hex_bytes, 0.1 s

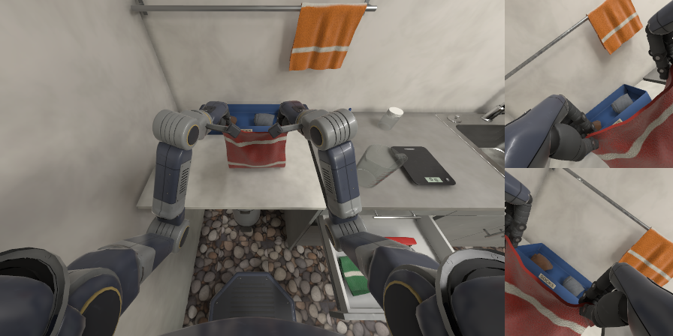R 92 353 447, -15 90 41, -17 -43 88, 0, tips 14 40 125, 22 51 126, 4 51 126, -13 47 122, -27 48 109. L -83 354 447, 15 90 41, -17 43 -89, 0, tips 14 -38 125, 21 -50 126, 2 -48 125, -13 -47 122, -28 -49 109. Base. Head 0 52. Camera 883, 0 79 61, 100 0 0

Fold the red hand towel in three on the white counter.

81374F83E82C80B809FFF8008008008008008008008008008008008008008008008188B28417D280A7F8FFF800800800800800800800800800800800800800800800800800800800800
